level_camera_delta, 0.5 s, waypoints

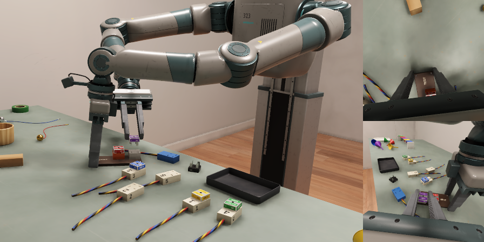R -115 307 1023, 19 51 -83, -97 0 -23, 28. L -215 363 965, -10 99 -2, -21 0 98, 59. Camera 376, 1 25 97, 100 -5 0

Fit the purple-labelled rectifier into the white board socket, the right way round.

R504509480500500500472 L500500501500500500490
